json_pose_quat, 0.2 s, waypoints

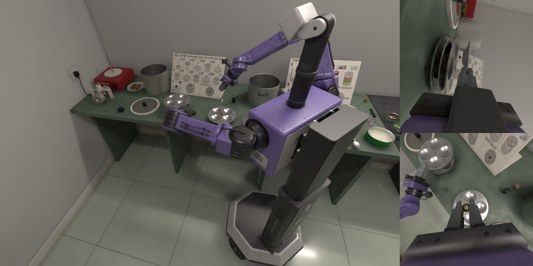R 535 -29 240, 52 11 -85, 22 -98 0, 17. L 727 210 88, 97 -22 -2, 2 -1 100, 3. Base. Camera -289 617 871, 63 -36 -69, -54 -84 -6
{"right": {"position": [0.535, -0.029, 0.240], "rotation": [0.030, -0.955, -0.105, -0.275], "gripper": 0.017}, "left": {"position": [0.727, 0.210, 0.088], "rotation": [0.546, 0.559, 0.444, 0.438], "gripper": 0.003}, "base": [0.000, 0.000, 0.000]}

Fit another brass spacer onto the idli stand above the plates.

{"right": {"position": [0.535, -0.028, 0.240], "rotation": [0.033, -0.955, -0.107, -0.275], "gripper": 0.000}, "left": {"position": [0.702, 0.190, 0.128], "rotation": [0.585, 0.591, 0.394, 0.391], "gripper": 0.000}}
